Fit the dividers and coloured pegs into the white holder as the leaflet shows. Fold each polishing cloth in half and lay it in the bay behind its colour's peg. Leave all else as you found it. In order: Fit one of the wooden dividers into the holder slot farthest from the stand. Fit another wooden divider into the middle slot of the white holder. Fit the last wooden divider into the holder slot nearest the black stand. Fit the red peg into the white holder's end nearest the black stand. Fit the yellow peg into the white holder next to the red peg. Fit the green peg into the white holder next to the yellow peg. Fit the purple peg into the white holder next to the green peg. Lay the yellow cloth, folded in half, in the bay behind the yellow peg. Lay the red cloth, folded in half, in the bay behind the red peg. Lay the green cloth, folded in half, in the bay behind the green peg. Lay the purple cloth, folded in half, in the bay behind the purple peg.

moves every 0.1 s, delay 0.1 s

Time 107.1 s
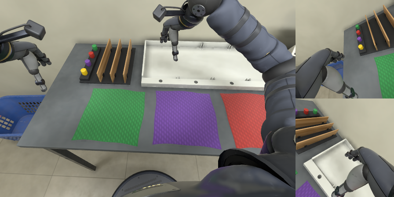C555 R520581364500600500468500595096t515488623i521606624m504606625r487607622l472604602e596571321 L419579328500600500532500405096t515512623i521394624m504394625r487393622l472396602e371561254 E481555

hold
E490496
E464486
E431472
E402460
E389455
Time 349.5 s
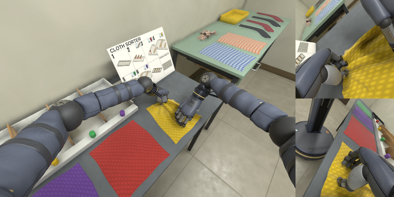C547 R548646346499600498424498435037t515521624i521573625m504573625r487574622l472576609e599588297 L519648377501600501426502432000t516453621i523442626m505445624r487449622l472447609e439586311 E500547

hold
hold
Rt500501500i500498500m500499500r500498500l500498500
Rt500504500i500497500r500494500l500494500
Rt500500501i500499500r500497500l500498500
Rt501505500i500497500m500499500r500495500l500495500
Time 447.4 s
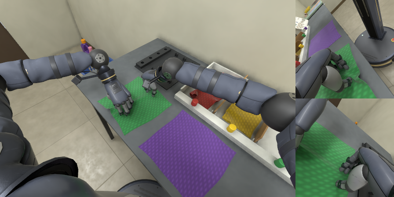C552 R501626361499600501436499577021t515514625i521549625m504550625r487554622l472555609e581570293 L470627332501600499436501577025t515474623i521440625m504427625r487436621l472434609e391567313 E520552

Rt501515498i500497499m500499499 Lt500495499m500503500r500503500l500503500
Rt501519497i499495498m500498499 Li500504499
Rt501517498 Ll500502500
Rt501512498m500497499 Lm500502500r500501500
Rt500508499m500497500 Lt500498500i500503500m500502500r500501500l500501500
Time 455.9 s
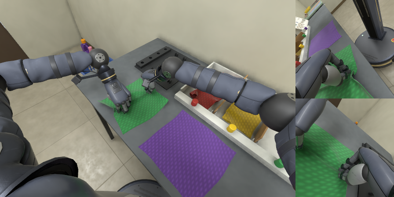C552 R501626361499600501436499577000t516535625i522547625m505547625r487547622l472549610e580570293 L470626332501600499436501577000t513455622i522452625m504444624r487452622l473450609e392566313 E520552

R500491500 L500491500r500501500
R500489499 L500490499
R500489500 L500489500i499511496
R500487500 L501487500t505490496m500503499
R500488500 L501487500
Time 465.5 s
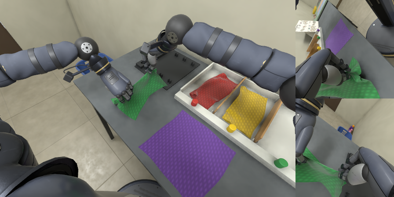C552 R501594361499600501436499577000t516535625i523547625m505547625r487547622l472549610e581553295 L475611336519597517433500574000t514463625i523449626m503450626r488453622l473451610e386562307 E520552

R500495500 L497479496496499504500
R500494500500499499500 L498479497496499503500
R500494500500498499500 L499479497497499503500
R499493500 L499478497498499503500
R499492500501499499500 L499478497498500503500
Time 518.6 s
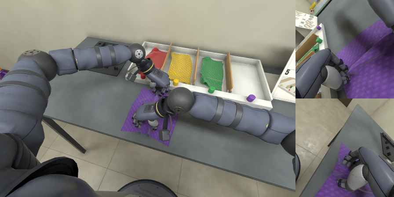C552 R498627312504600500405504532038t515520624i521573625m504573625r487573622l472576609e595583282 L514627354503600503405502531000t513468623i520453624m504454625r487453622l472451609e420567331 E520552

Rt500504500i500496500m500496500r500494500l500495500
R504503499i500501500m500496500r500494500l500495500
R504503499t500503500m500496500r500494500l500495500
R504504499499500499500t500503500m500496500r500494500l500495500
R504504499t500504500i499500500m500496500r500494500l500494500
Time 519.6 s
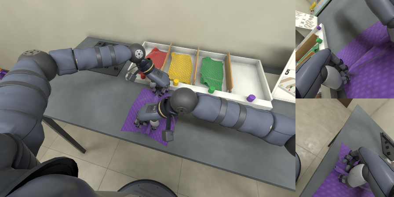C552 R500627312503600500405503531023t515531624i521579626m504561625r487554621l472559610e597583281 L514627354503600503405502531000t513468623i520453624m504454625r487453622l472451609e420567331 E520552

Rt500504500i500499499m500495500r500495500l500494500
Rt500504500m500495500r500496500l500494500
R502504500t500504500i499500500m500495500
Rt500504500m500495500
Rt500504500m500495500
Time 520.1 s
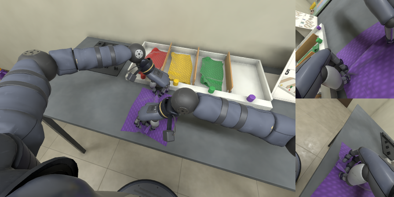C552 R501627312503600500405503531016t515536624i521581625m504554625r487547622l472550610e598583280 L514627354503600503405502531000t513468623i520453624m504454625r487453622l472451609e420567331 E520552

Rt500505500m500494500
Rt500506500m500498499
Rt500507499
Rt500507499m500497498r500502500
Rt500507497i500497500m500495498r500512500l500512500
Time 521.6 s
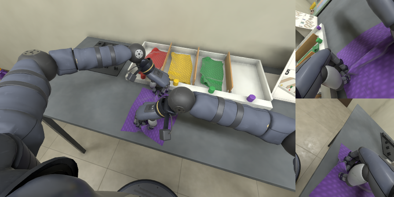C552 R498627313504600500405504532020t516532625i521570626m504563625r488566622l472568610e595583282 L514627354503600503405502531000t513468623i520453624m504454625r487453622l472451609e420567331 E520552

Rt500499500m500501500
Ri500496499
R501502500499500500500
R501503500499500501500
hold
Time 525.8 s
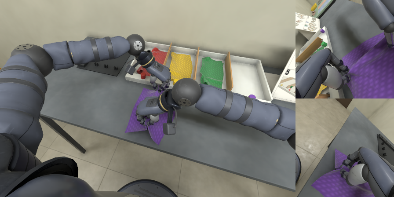C552 R500618312503600499405503532000t515544621i520558625m505559625r488553622l473555610e597579282 L513617354503600503405502531000t513467624i521454624m505453625r487453622l472451609e418563331 E520552

R500479500 L500478499
R500479500 L500478500
R500482500 L500480500
R500489500 L500488500
hold
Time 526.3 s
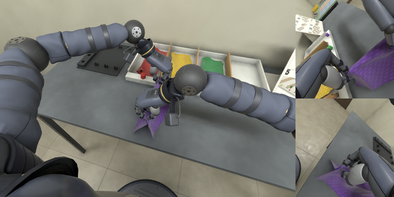C552 R500607312503600499405503532000t515544621i520558625m505559625r488553622l473555610e597574284 L513606354503600502405502531000t513467624i521454624m505453625r487453622l472451609e418558331 E520552

L501500500
hold
hold
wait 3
R500497500 L500497500
R501493500 L500493500501500500500
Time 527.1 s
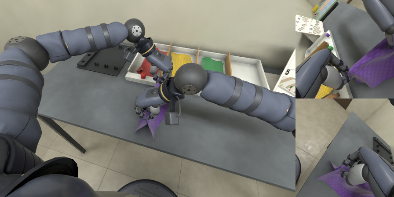C552 R500607312503600499405503532000t515544621i520558625m505559625r488553622l473555610e597573284 L513605354503600502405502531000t513467624i521454624m505453625r487453622l472451609e418558331 E520552

R501487500501499500500 L501487500
R501483501502499500500 L501483501501499500500
R500481501502499501500 L501480501
R500479501502499501500e502486502 L500478501501499500500e501487501
R501478501 L501478501
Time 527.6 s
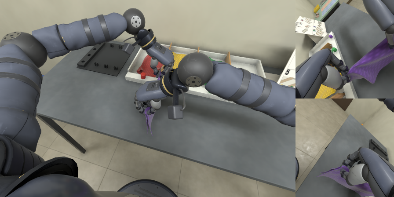C552 R500599313502600501405502530000t515544621i520558625m505559625r488553622l473555610e597570285 L514597354503600504405501530000t513467624i521454624m505453625r487453622l472451609e418555332 E520552

R501479501502499500500 L501478501501499501500
R501481501 L501480501
R501482501502499500500 L501481501501500500500
R501486500 L501486501501500500500
R500491499 L500491500
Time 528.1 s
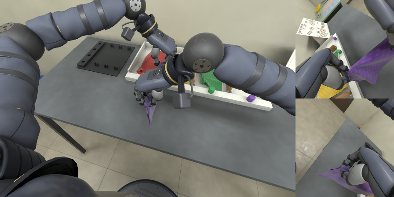C552 R501588313502600505404500529000t515544621i520558625m505559625r488553622l473555610e597563286 L514586355502600506404500529000t513467624i521454624m505453625r487453622l472451609e419550332 E520552

R500496500 L500496500
R500499501500500501500
R500500500
hold
hold
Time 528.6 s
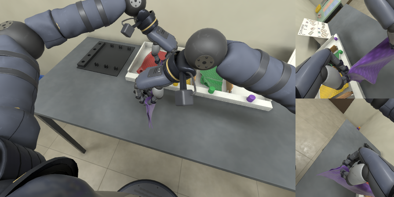C552 R501587313501600505404500529000t515544621i520558625m505559625r488553622l473555610e597562287 L514585355502600506404500529000t513467624i521454624m505453625r487453622l472451609e420549332 E520552

hold
hold
hold
hold
B500500499
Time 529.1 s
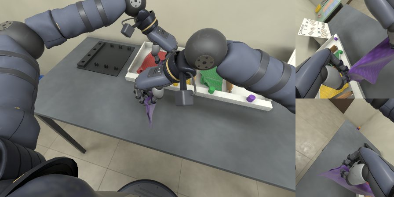C552 R501587313501600505404500529000t515544621i520558625m505559625r488553622l473555610e597562287 L514585355502600506404500529000t513467624i521454624m505453625r487453622l472451609e420549332 E520552

B504500492
B510500479
L502500501 B518499463
R503501502 B524499450
L504501501 B529498441
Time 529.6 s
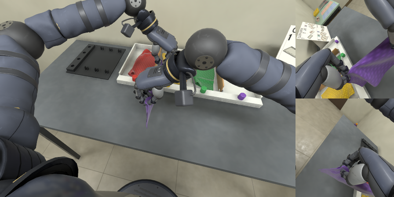C552 R501587314501600505404500529000t515544621i520558625m505559625r488553622l473555610e596562288 L515585355502600506404500529000t513467624i521454624m505453625r487453622l472451609e417549329 E520552

B532498434
B534498430
B534498430
R501499500 B533498432
B530498438
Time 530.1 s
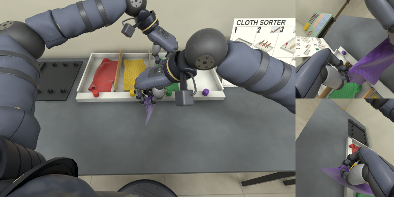C552 R501587313501600505404500529000t515544621i520558625m505559624r488553622l473555610e595562287 L515585355502600506404500529000t513467624i521454624m505453625r487453622l472451609e416549328 E520552

L500499499501500500500 B525499448
B519499461
B512499475
R498500498 L497499498
R497500498 L497499499
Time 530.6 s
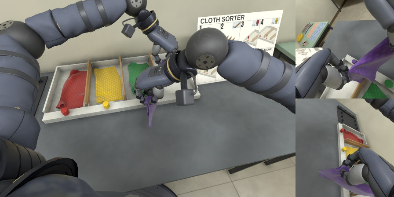C552 R501587313501600505404499529000t515544621i520558625m505559624r488553622l473555610e597562286 L515585355502600507404499529000t513467624i521454624m505453625r487453622l472451609e419549331 E520552

hold
hold
hold
hold
hold
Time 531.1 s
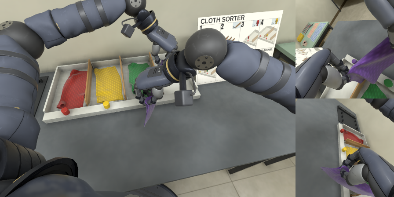C552 R501587313501600505404500529000t515544621i520558625m505559624r488553622l473555610e597562286 L514585355502600507404500529000t513467624i521454624m505453625r487453622l472451609e419549332 E520552

hold
hold
hold
hold
hold
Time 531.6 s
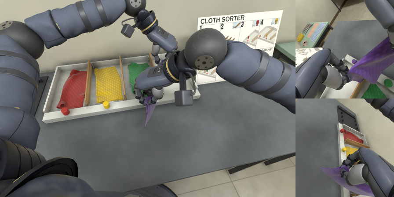C552 R501587313501600505404500529000t515544621i520558625m505559624r488553622l473555610e597562287 L514585355502600507404500529000t513467624i521454624m505453625r487453622l472451609e419549332 E520552

hold
hold
hold
hold
hold
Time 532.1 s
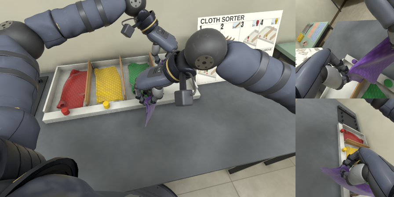C552 R501587313501600505404500529000t515544621i520558625m505559624r488553622l473555610e597562287 L514585355502600507404500529000t513467624i521454624m505453625r487453622l472451609e419549332 E520552

hold
hold
hold
hold
hold
hold
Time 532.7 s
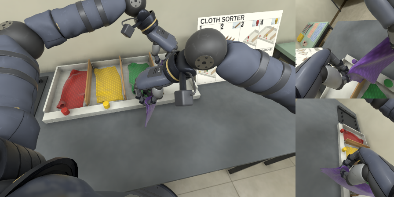C552 R501587313501600505404500529000t515544621i520558625m505559624r488553622l473555610e597562287 L514585355502600507404500529000t513467624i521454624m505453625r487453622l472451609e419549332 E520552

hold
R500500503500499500500 L498499503500499500500
R500499507501498500500 L496499508501498500500
R500498513501496500500 L494498515501496500500
R500497518501494500500 L491498520502494499500
R500497524502492499500 L488497525502492499500
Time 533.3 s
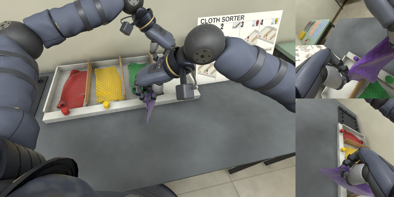C552 R501586318501600506403499524000t515544621i520558625m505559624r488553622l473555610e596562287 L512584360502600508403500525000t513467624i521454624m505453625r487453622l472451609e419549332 E520552

R499497528502491499500 L486497529503490500500
R499497529502491500500 L486496532503490500500
R500497529503491500500 L486497532503490499500
R500498530503491500500 L486498531504491499500
R498499531503491500500 L485499531504491500500e498495499
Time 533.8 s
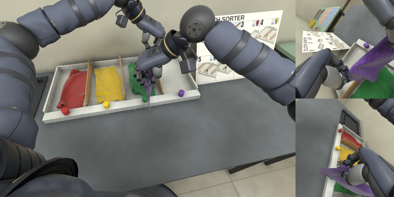C552 R500585333500599510400499508000t515544621i520558625m505559624r488553622l473555610e590562291 L505583376501599513400500507000t513467624i521454624m505453625r487453622l472451609e417548331 E520552

R497501531503491500500 L484501531505491500500
R497502531504491500500 L484502531505491500500
R497502531504491500500 L484503530505491501500
R497503531504491500500e477491508 L484503530505491501500
R498506528503492500500e479487507 L486505528505492500500
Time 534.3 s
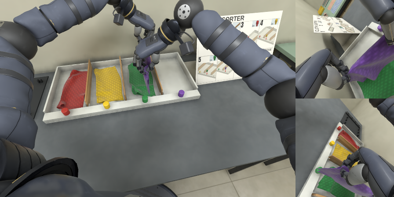C552 R499586350498599515400499490000t515544621i520558625m505559624r488553622l473555610e578561295 L496584393497598522400500490000t513467624i521454624m505453625r487453622l472451609e416548330 E520552

R499510525503494500500e483487505 L489509524505494500500
R500516520503496500500e488492503 L494513519504495501500
R502521515503497500500e492499502 L497518514503497501500
R503523510e495504501 L500519510502498500500
R503523505e500502500 L501519505501499500500
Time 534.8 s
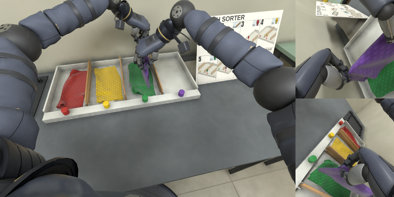C552 R499593362496598520402500481000t515544621i520558625m505559624r488553622l473555610e570556298 L491590405495596528402500481000t513467624i521454624m505453625r487453622l472451609e417550331 E520552

R502518502501500500500e502502500 L502514502501500500500
R502511501e502501500 L502509501
R501505500 L501503501
L500501500
hold
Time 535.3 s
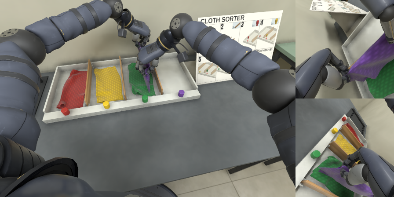C552 R500601363496598520402500481000t515544621i520558625m505559624r488553622l473555610e570557298 L492596406495596529402500481000t513467624i521454624m505453625r487453622l472451609e418553332 E520552

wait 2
R500500500
hold
R501500500 L502501500
R503501500 L504502500
R508502501 L507503501
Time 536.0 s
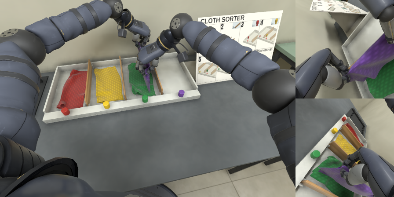C552 R500601363496598521402500481000t515544621i520558625m505559624r488553622l473555610e570557298 L492596406495596529402500480000t513467624i521454624m505453625r487453622l472451609e418553332 E520552

R512503502 L511505502
R515505503 L515506503
R517506504 L517507503
R518506504 L518508503
R518506503 L518509503
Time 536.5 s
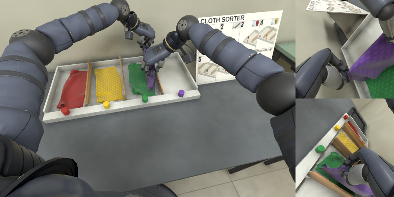C552 R506603365496598521402500481000t515544621i520558625m505559624r488553622l473555610e573559297 L499599407495596529402500480000t513467624i521454624m505453625r487453622l472451609e424555334 E520552

R518507503500500499500 L518509503501500499500
R518507503500500498500 L518509504501500498500
R517507503500500497500 L518509503501500498500
R517508503501500497500 L517509503501500498500e515503504
R517509503501500498500 L517509503501500497500e514504503
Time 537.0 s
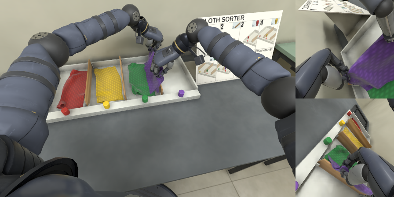C552 R516607366498598521402503481000t515544621i520558625m505559624r488553622l473555610e577561296 L509604409497596529402502481000t513467624i521454624m505453625r487453622l472451609e432558336 E520552

R517509503500500498500 L517510503e514506502
R516509503500500498500e504500499 L516511503500500498500e514506501
R515510503501500498500 L516511503500500497500
R515509503501500497500 L516511503
R515510502 L516512503501500498500
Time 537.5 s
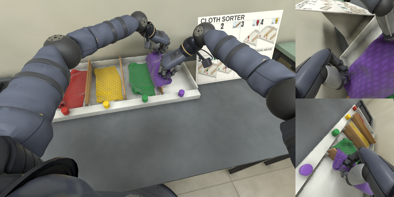C552 R525611368502598522402507481000t515544621i520558625m505559624r488553622l473555610e579561295 L518609411501595530402507481000t513467624i521454624m505453625r487453622l472451609e440560337 E520552

R514510503500500498500 L516512503501500498500
R515510503500500498500 L516512503501500498500
R513510502501500498500 L515511503501500498500
R513510502501500498500 L514511502501500498500
R512508502500500498500 L513509502500500498500
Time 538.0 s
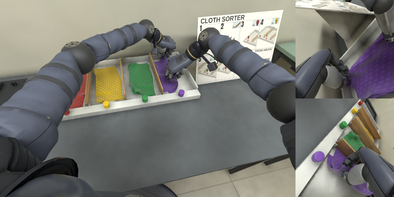C552 R533617370506597523402511481000t515544621i520558625m505559624r488553622l473555610e581563294 L527616413504595531402511481000t513467624i521454624m505453625r487453622l472451609e449565336 E520552

R511507502500500498500 L512509502500500498500
R509506502 L509508502
R508505501500500499500 L507506501501500499500
R505503501 L505504501
R503502500500500499500 L503502500
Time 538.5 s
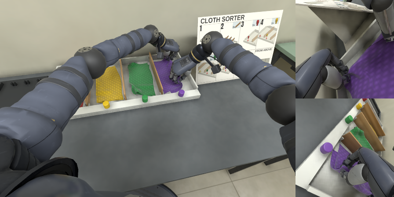C552 R539621371509597523403513481000t515544621i520558625m505559624r488553622l473555610e581565294 L532621414507595531403514481000t513467624i521454624m505453625r487453622l472451609e456568335 E520552

R501501500 L502501500
hold
R500500500
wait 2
Rt501506498i500492497m500498499r500502500l500502500 Lt503486495i499505497m499502498r500497500l500498500
Rt500496501i501499499m499502500r500507500l500506500 Lt502494499i500492502m499493500r500492500l499492501
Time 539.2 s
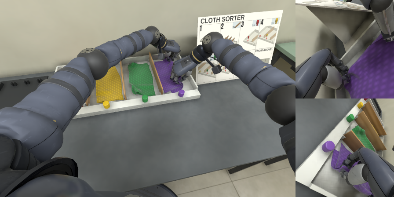C552 R540621371510597523403514481000t515544621i520558625m505559624r488553622l473555610e581565294 L534621414507595532403514481000t513467624i521454624m505453625r487453622l472451609e458569335 E520552

Rt500487503i501506500m499506501r500508499l500511500 Lt502502500i500484501m499488499r500488500l499486500
Rt500485503i500508500m500507501r500509499 Lt502504501i501481501m500486500r500485501l500485500
Rt500487502r500508500l500507500 Li500484499m500487500r500488500l501491500
Rt500494501 Li500492500m500492501l501494500
Rt500498500i500501500 Li500498500
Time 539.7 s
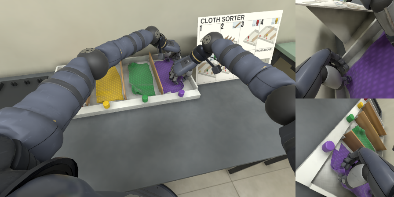C552 R540621371510597523403514481022t515529624i521565625m504566626r488565621l472567610e581565294 L534621414507595532403514481019t515471624i521435625m504437625r487436622l472435610e458569335 E520552

hold
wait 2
R503499500t500499500i500501500m500501500r500501500l500502500 L500497500t500502500i500498500m500498500r500498500l500498500
R505497501t500498500i500502500m500502500r500502500l500503500 L501495500t500503500i500497500m500497500r500497500l500497500
R507495501 L502493500
R507494501t500497500i500502500m500502500r500502500l500502500 L503493500t500503500i500498500m500498500r500497500l500497500
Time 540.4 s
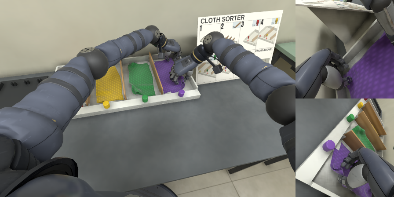C552 R541621371510597523403514481024t515527624i521567625m504567626r488567622l472569610e581564294 L534620414507595532403514481024t515473625i521433625m504433625r487433621l472431610e458568335 E520552

R508493501 L503492501
R507492502t500498500i500502500m500502500r500502500l500502500 L503492501t500502500i500498500m500498500r500498500l500498500
R506490501 L503491500
R504489501t500499500 L502491500
R503492500 L501494500
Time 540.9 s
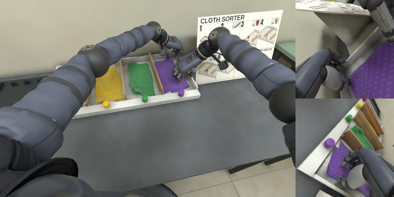C552 R544618372509597523403514481029t515525624i521569625m504569626r488570622l472572610e582563294 L535617415507595532403514481030t515476625i521431625m504431625r487430622l472428610e459566336 E520552

hold
hold
hold
R498496499m500499500 L498495499t500501500r500499500l500499500
R497492499r500498500l500498500 L497489498t500502500i500498500m500498500r500498500l500498500
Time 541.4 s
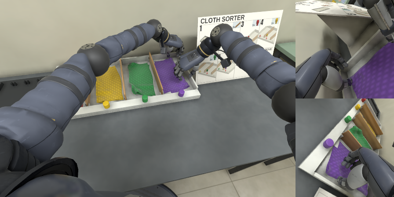C552 R545615372509597523403514481031t515524624i521570625m504570626r488570622l472572610e582562294 L535615415507595532403514481031t515476625i521430625m504430625r487430622l472428610e459566336 E520552

R495486498t500506499i500497499m500498499e503490499 L493480496
R493482497500502500500t500503500i500497500m500497500r500497500l500497500 L490474494t500504500i500496500m500496500r500497500l500496500
R491481496500505500500t500507498i500497499m500497499 L482472491499499500500t500503500e471482504
R490484495499507500500t501516495i500492498m500495498r500497500l500497500 L476473487t500503500i500497500m500497500r500497500l500496499e464481503
R490488495498510501500t500500501i500500501m500499500 L469477484499499501500t500503500i500497500m500497500r500497500
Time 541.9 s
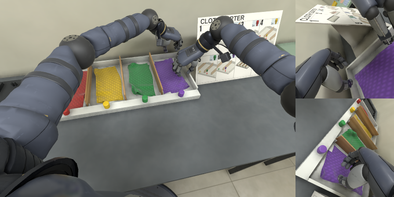C552 R541607371511597522402514486022t515529623i521566625m504567625r488567622l472569610e584558293 L529603411507595531403513480038t515480625i521426625m504426625r487426622l472424610e449560337 E520552

R490493495498513501500t501507499i500496500m500498500r500498500l500497499 L465483482498499502500t500504500i500497500m500497500r500496500l500497500
R491495495498514501500t499493503i500502501m500499501 L462485482498500502500t500504500i500496500m500496500r500496500l500496500
R491497495498514501500t500503500i500497500r500498500l500498500 L462486481498500502500
R490497495498515500500t501512496i500493498m500496499 L461487480498499502500t500504500i500496500m500496500r500496500l501496500
R491497495497515500500t500501500i500501500m499500500r500498500l500498500 L461488479498499502500
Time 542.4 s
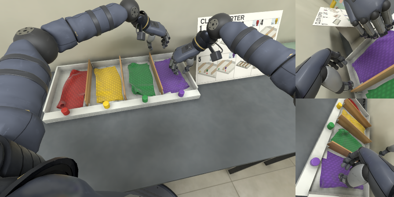C552 R536604368514598515401513509014t515534623i521563625m504564625r488564622l472566609e589555292 L510594401504596529403510479048t514484625i521421625m504421625r487421622l472419609e426553334 E520552

R491499495498515500500t500505499i500498500m500498500e505492498 L462489479498499502500t501505500i500496500m500496500r500496500l500497500e463491484
R491501496498516500500t499491503i500502502m500499501r500498500e503490498 L463491479498499502500l500498500
R493502496498516500500t500500501i500499500m500499500 L464495478498498502500t500504500i500496500m500496500r501496500l500497500
R493504497499516499500t500494502i500500501 L465497476498497501500t500503500i500497500m500497500l500497500
R493506497499516498500t500497501m500499500 L467499475498497500500t500503500i500497500m500497500r500496500l501499500
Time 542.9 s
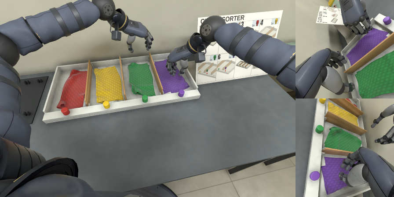C552 R532604365518598506408514537010t515536624i521561625m504561625r488562622l472564609e591551291 L489590389500596527403506475059t515490625i521416625m504416625r487416622l472414609e405550325 E520552

R493507497499516498500t500498500i500501500m500501500l500499500 L467501475498498500500t500504500i500497500m500497500r500497500l500497500
R494507498499516498500t500499500i500499499m500499500 L467503475498498501500i500497500m500497500r500497500l501499500
R494507498499517498500m500499500r500499500 L467502475498497501500t500504500i500496500m500496500r500497500l500498500
R493507498499517499500i500499500 L468501475498497500500r500497500l500497499
R493507497499516499500i500501500m500501500 L467501475498497500500t500504500i500496500m500496500r500496500l499495498
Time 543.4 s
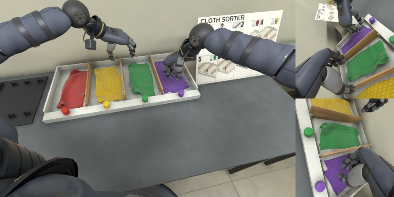C552 R528608364522597498425518563012t515533624i521561625m504561625r488561622l472563609e589548291 L471590375498597524405505470068t515495625i521411625m504411625r488411622l473411609e388551311 E520552

R494507497499516498500t500505499i500499500m500499500e491490503 L467502475498497501500
R495508498499516498500t500499500i500501500m500501500 L467502474498497501500t500504500i500496500m500496500r500496500l500496498
R494508498499514498500t500506499i500497500m500498500 L467502475498498500500
R495509498499512498500t500498500i500499500m500499500l501499500 L466503475498498500500t500504500i500496500m500496500r500496500l499494497
R496510498499509499500t500504499 L464504476498498500500
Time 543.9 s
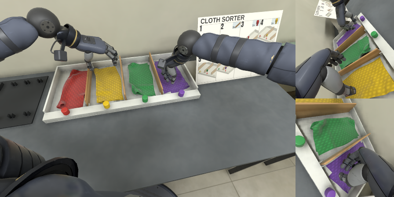C552 R525612362524597489446522581008t515536624i521560625m504560625r488561622l472563609e585545293 L453591361497598521406504465078t515500625i521406625m504406625r488406622l473409608e375552293 E520552

R497512499499506500500t500497501 L463504476498498500500t500504500i500496500m500496500r500496500l499493497
R497514499 L462504476497498499500t500504500i500497500m500496500r500496500e487503459
R497515499e499506500 L462504477497498499500t500504500i500496500m500496500r500496500l499493497e490505460
R498514500 L466504480t500504500i500496500m500496500r500496500
R499511500 L471504482498499500500t500504499i500496500m500496500r500496500l500495497
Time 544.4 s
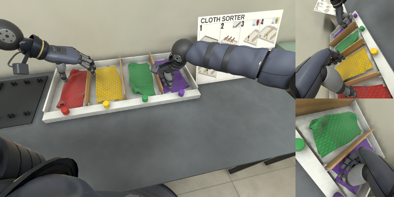C552 R524619361523596487452523585010t515534624i521559625m504559625r488561622l473562609e582548294 L432593348497598517408504462090t515506625i521400625m504401626r487400622l472402606e368553270 E520552

R500511499 L476504485497499500500t500503499i500497500m500496500r500496500l500496498
R499509500 L481502488t500504499i500497499m500495500r500496500l500496498
R499507500i500500501 L487501492r500497500
R499505499 L492501494499500500500i500497499r500497500
R499504499 L495501496l500499499
